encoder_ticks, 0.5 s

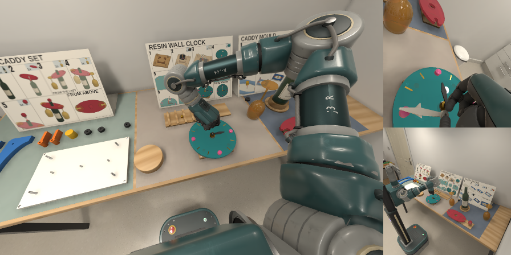R joints 112 32 -118 107 -67 106 14, 423 -156 79, 0 0 -100, -60 -80 0, 2, tips 18 34 107, 19 57 108, 7 45 63, -11 43 56, -22 42 51. Torso joints 581. Base. Head -14 53. Camera 126 -20 494, 59 -14 -80, -24 -97 0
3319,2416,702,3267,1280,3252,2210,2,18,34,107,19,57,108,7,45,63,-11,43,56,-22,42,51,581,0,0,2048,1892,2648

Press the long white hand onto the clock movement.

3344,2462,683,3385,1220,3244,2161,0,18,39,104,20,52,105,7,45,63,-10,43,56,-22,41,52,580,0,0,2048,1893,2648
